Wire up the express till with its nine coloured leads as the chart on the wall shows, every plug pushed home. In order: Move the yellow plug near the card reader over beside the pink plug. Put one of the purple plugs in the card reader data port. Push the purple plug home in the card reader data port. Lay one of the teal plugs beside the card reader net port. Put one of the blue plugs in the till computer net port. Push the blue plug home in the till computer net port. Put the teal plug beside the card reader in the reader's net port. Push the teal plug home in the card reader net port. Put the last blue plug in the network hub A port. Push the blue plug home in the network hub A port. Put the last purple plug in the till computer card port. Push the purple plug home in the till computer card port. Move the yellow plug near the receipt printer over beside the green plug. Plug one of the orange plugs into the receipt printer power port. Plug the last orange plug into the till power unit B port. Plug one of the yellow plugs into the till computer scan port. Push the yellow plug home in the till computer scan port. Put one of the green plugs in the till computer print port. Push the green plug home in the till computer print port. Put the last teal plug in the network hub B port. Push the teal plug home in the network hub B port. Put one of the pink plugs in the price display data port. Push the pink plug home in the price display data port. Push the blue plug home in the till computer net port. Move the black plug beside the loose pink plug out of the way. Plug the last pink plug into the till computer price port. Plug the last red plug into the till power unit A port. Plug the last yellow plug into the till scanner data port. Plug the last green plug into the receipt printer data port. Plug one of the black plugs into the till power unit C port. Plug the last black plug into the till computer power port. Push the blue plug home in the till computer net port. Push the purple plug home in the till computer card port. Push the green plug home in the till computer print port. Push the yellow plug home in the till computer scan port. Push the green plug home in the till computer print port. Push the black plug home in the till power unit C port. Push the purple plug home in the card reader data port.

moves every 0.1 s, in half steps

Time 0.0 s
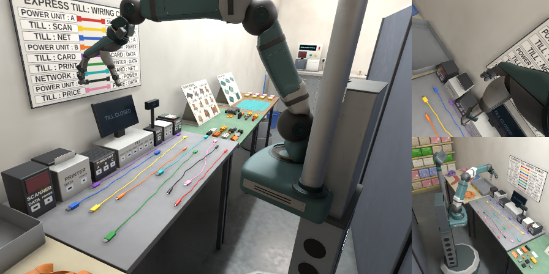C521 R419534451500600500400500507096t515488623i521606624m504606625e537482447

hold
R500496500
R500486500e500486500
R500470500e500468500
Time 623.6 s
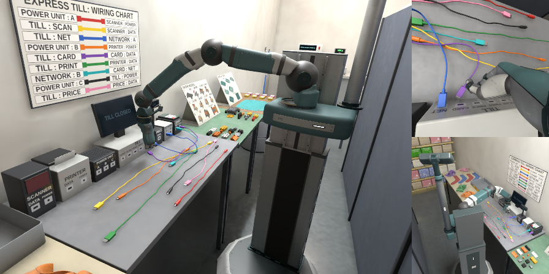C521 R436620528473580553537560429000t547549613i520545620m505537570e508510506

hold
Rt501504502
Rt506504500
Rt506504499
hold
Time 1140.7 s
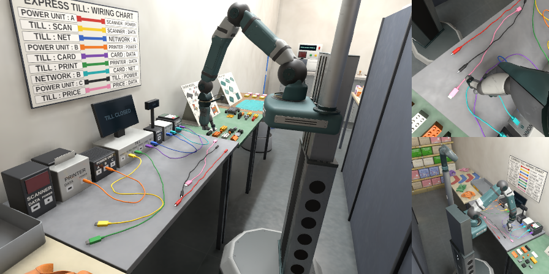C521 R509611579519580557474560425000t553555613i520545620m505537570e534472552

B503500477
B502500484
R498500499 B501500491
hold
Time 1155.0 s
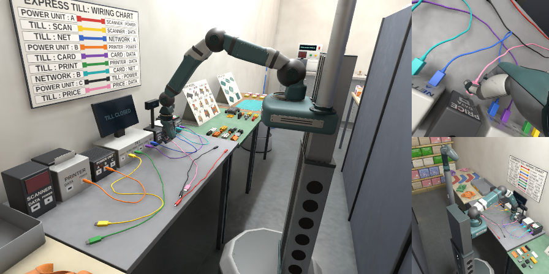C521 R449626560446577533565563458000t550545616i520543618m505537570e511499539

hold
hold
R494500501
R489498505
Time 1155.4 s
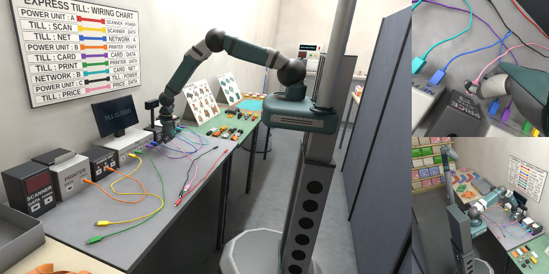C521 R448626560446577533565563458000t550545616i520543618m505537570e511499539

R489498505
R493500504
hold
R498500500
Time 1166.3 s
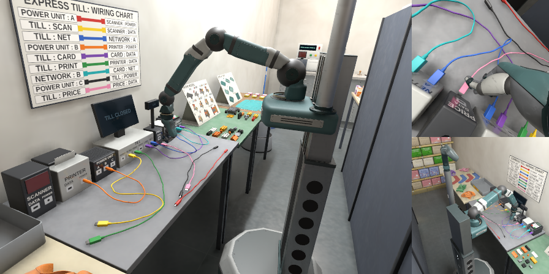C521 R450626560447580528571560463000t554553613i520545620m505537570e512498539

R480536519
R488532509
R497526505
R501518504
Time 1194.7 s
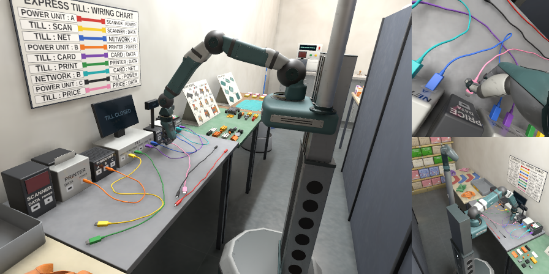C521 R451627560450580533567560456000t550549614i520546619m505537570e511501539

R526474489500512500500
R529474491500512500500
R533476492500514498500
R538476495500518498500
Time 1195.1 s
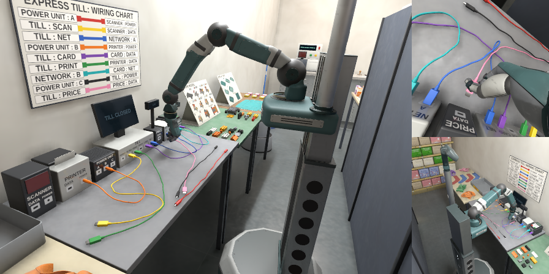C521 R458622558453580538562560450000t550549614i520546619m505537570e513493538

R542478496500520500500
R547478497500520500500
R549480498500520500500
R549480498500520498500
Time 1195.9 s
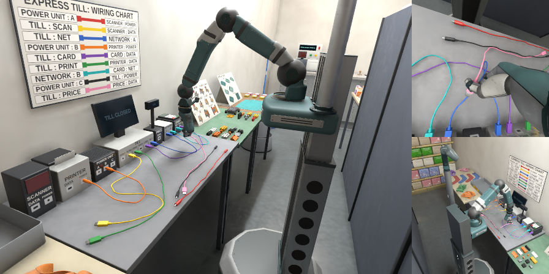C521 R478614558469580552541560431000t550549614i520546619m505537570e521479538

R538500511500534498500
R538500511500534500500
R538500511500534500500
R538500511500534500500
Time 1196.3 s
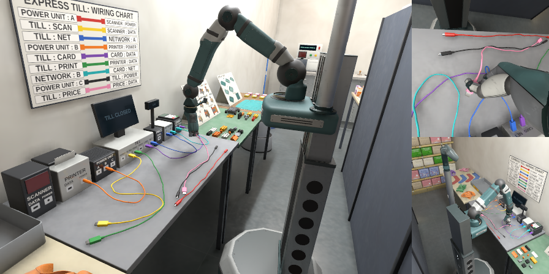C521 R487614561484580558522560423000t550549614i520546619m505537570e523476540

R536500512500534500500
R536502512500534500500
R537506509500534498500
R537512507500534498500
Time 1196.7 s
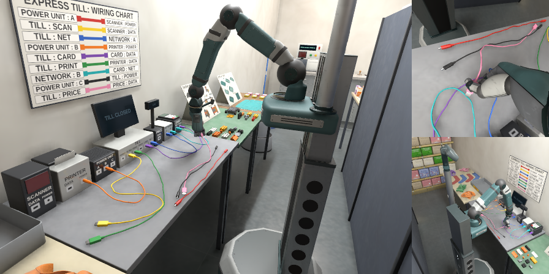C521 R496615563499580560502560420000t550549614i520546619m505537570e525475542

R534518506499534496500
R534520504499534496500
R532520504499532496500
R528518503500526498500
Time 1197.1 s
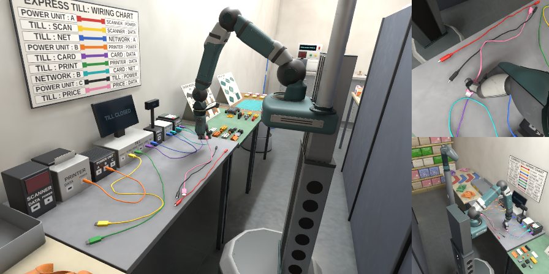C521 R504620564516580558484560421000t550549614i520546619m505537570e525477545

R517510502500516498500
hold
hold
R500500500
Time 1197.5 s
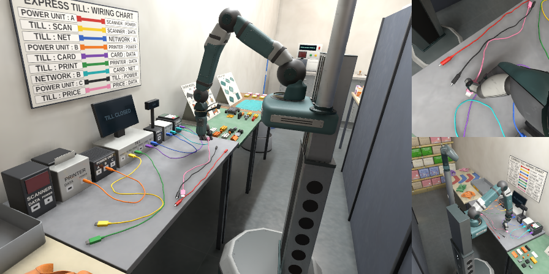C521 R505620564519580557481560422000t550549614i520546619m505537570e525478547

hold
R502502501
R513512503500502500500
R524520506500504498500
R529524507499506496500
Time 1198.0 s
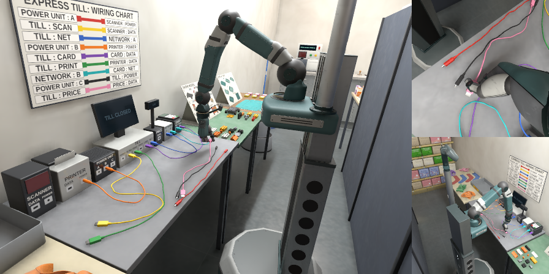C521 R509623565521580556480560422000t550549614i520546619m505537570e524480548

R529524507499508496500
R531526507499508496500
R529524507499506496500
R520522505500504498500
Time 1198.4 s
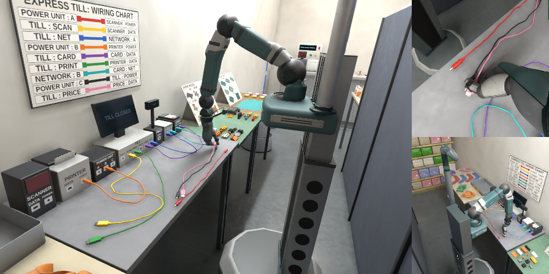C521 R514628566525580554478559423000t550549614i520546619m505537570e523484552

R511518503500502498500
R504510501
hold
hold
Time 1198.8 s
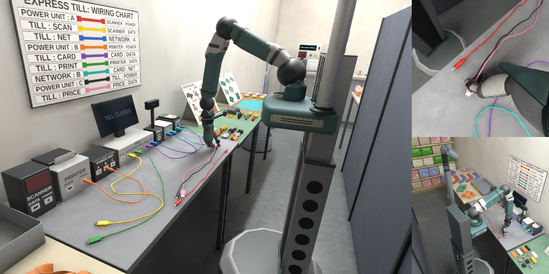C521 R516631567527580554478559423000t550549615i520546619m505537570e523486553

R500504500t496503500i500498500
R500506500t496504500
R500508500t496505500
R498510500t497504500
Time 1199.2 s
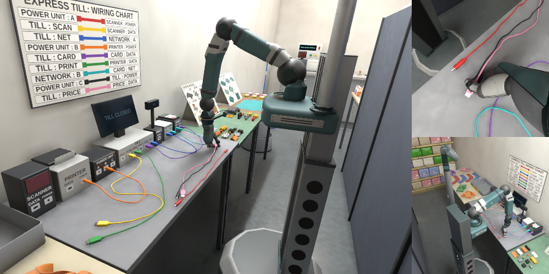C521 R516631566527580553478559422000t550549615i520543618m505537570e522486553

R499510502t497504499i501502501
R500510502i500503502
hold
hold
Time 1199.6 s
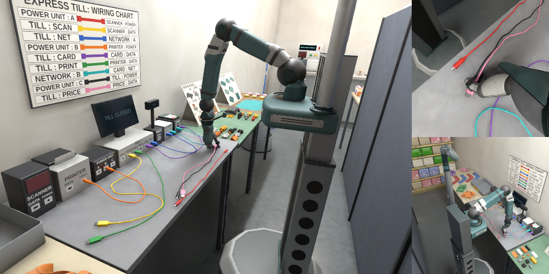C521 R516632567527580553478559422000t551550614i520545620m505537570e522488554

R502504500
hold
hold
R500496500
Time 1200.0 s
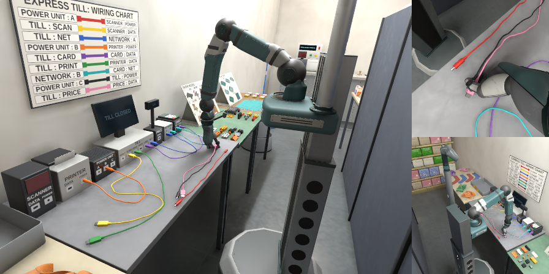C521 R516633566527580553478559422000t551550614i520545620m505537570e522488554

R500488500
R502484500
R502482500i500499499
hold
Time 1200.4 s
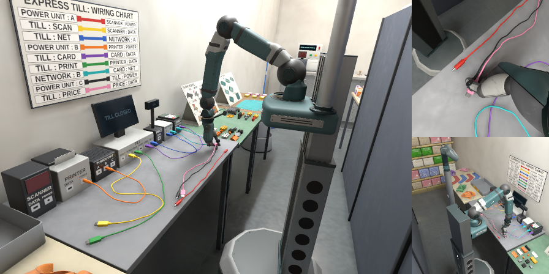C521 R516629566526580554478559423000t551551614i520546620m505537570e523485553

hold
hold
Rt495502500
hold
hold
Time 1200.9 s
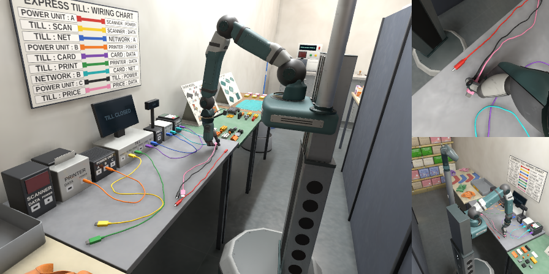C521 R516629566526580554478559423000t550551614i520546620m505537570e523485553

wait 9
Rt492502501
hold
hold
hold
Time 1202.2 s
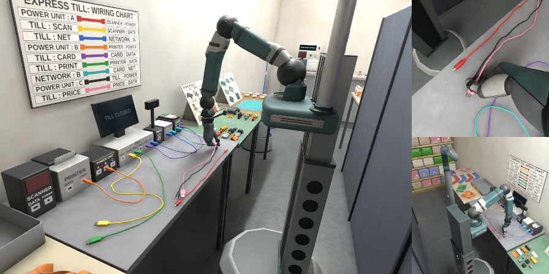C521 R516629566526580554478559423000t549551614i520546620m505537570e523485553

hold
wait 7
Ri501494496
Ri500492493
Ri499492493
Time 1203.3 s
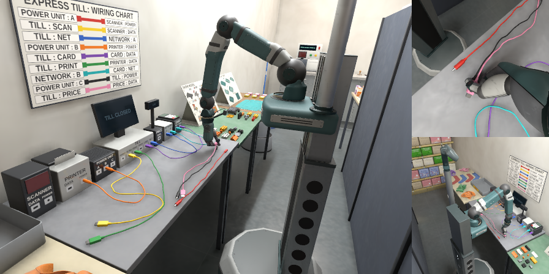C521 R516629566526580554478559423000t551549614i521544618m505537570e523485553

Ri498492492
hold
Ri499498500
hold
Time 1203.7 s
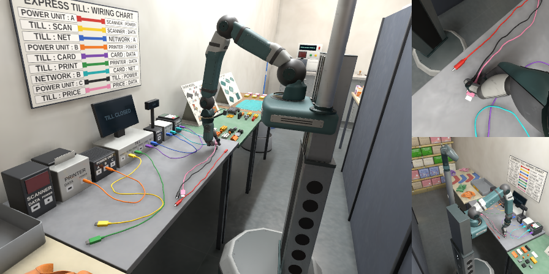C521 R516629566526580554478559423000t551547615i519537612m505537570e523485553

hold
hold
hold
hold
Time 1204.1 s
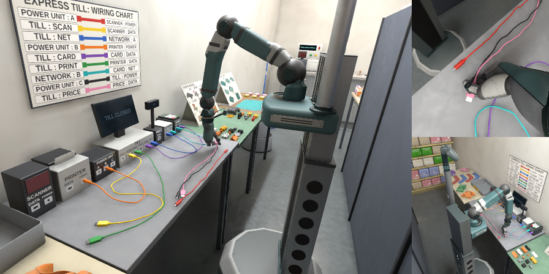C521 R516629566526580554478559423000t552544616i518536613m505537570e523485553

hold
hold
Rt501500500i504509508
Rt501500500i504512509
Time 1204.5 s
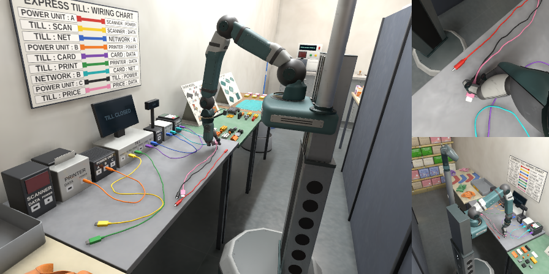C521 R516629566526580554478559423000t552544616i519536613m505537570e523485553

Rt499500500i504515509
Ri500517508
Ri500512505
Ri501502502
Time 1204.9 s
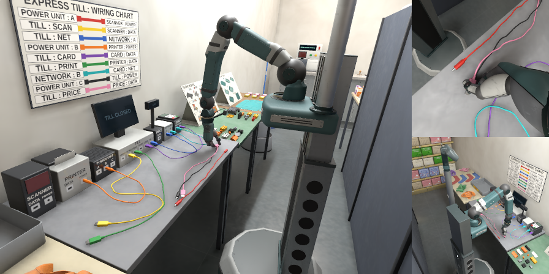C521 R516629566526580554478559423000t552544615i522556626m505537570e523485553

Ri500491496
Ri498489494
Ri497492495
hold
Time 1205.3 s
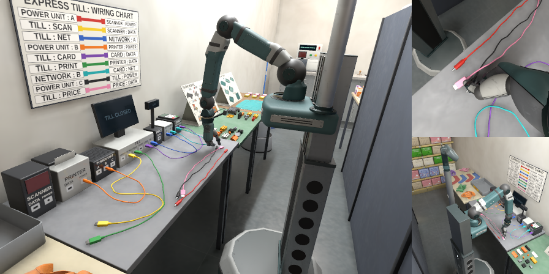C521 R516629566526580554478559423000t551544616i521547621m505537570e523485553

hold
R500488500500500502500
R502478501501500504500
R504484501504500509500
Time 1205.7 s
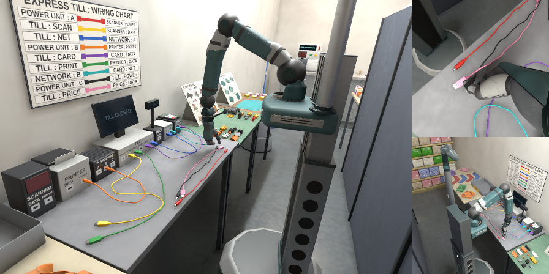C521 R516627567525580554477559423000t551544616i520546620m505537570e524482552

R507494502508500515500
R507498502508500516500
R509500502509500518500
R511502503509500518500
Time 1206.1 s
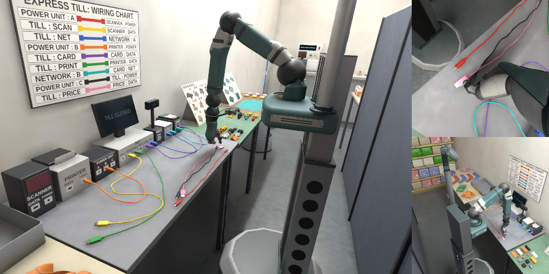C521 R517626567516579559470561427000t551544616i520546620m505537570e526480553

R509500504509500518500
R509500504511500518500
R509502502511500518500
R509504502509500518500
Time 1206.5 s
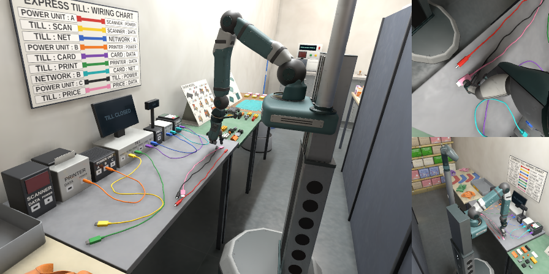C521 R519626568506576565461561431000t551544616i520546620m505537570e527480554

R507506502508500515500
R504512501504500509500
R502516500
R500514500
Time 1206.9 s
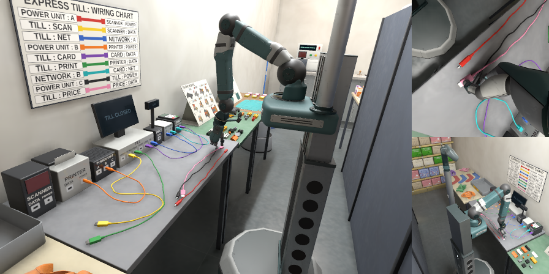C521 R519629568500574568457561434000t551544616i520546620m505537570e525483555

R500512500
hold
hold
Rt501501500
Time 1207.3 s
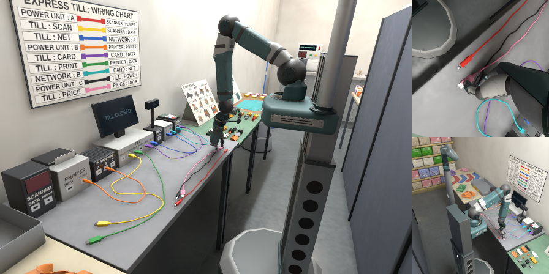C521 R520629568501574567457561434000t551543616i520546620m505537570e525484555

hold
R500506502
R502504508
R503504514502500501500
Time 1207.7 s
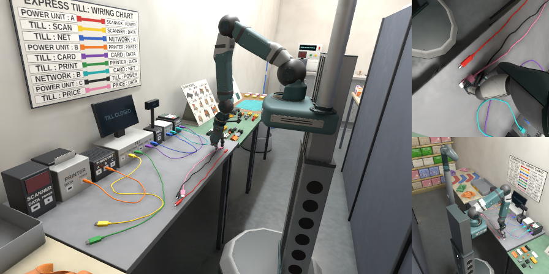C521 R520629569501574568457561434000t551542616i520546620m505537570e525484556

R505504519502500501500
R508502525502500500500
R509502529504500499500
R509502529
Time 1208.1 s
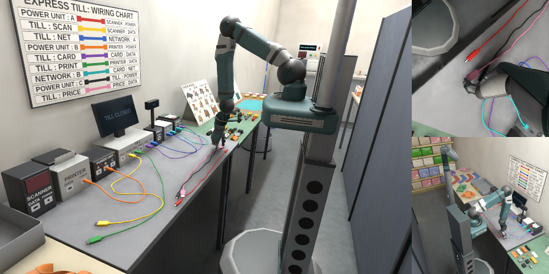C521 R522630574502573569457563435000t552544616i520546620m505537570e527484560

R511500528
R511500528502500500500
R511500528501500498500
R511500528501500498500
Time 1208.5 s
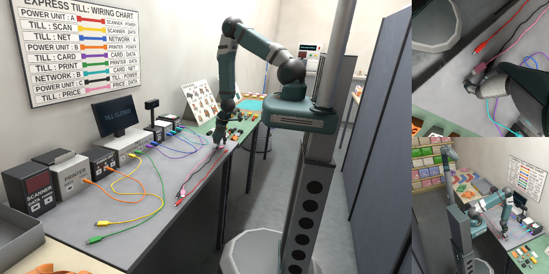C521 R524630580502571570458564436000t552544616i520546620m505537570e530485564

R511500528502500500500
R511500526502500500500
R506500517
hold
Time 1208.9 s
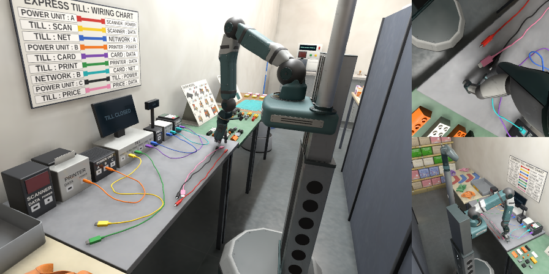C521 R526630585503570571458565437000t552544616i520546620m505537570e532485567

R502500501500500500500
hold
hold
hold
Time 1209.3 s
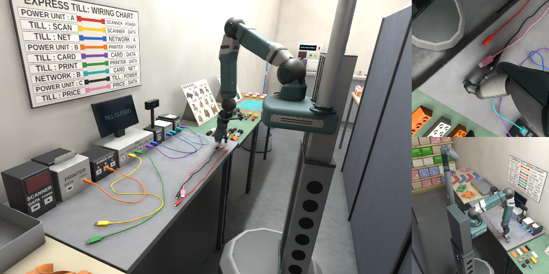C521 R526630585503570571458566437000t552544616i520546620m505537570e532485567

Rt515502493
Rt518503491
hold
hold
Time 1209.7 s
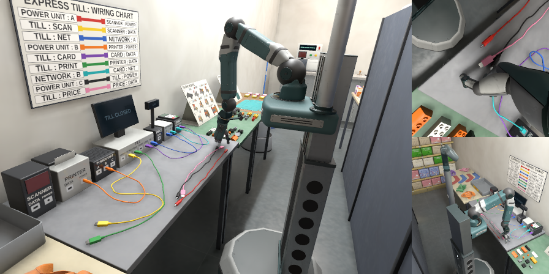C521 R526630585503570571458566437000t568546608i520546620m505537570e532485567

hold
hold
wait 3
R500484500
R500470498
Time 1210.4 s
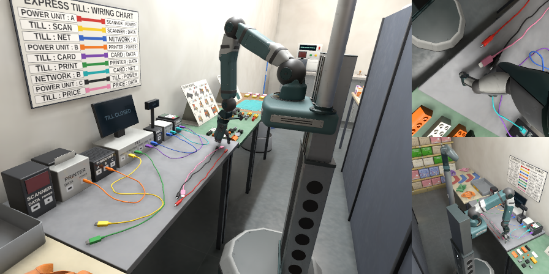C521 R526629585503570571458566437000t570547607i520546620m505537570e533484567

R497468497498502499500
R497472495495504497500
R493478489490506492500
R490484484484510485500
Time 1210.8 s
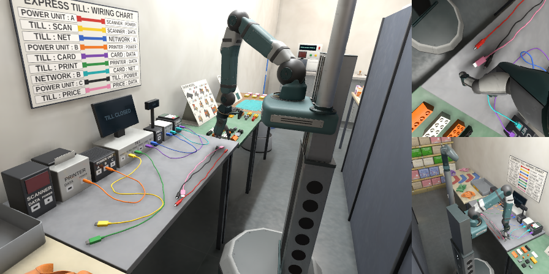C521 R526623584506572569458565436000t570547607i520546620m505537570e535477563

R487488481481514482500
R486488479481514480500
R486488479483514482500
R489490482487512483500
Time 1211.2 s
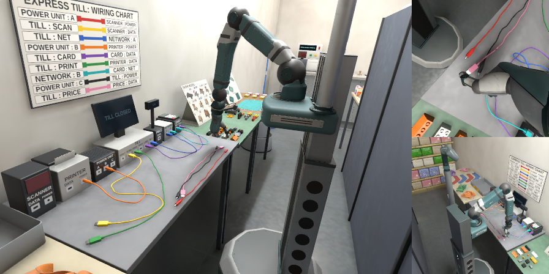C521 R523620578524579556460561431000t570547607i520546620m505537570e534475559

R493494489493506489500
R497498497497502497500
hold
hold
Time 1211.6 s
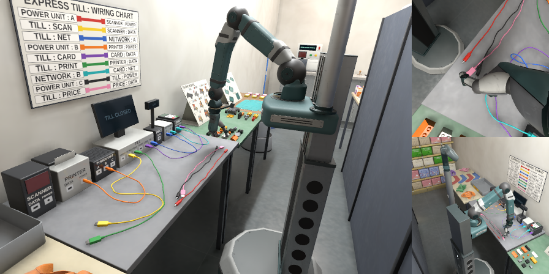C521 R523620577529580553461560430000t570547607i520546620m505537570e534475558

Rt494501504
Rt484506506
hold
hold
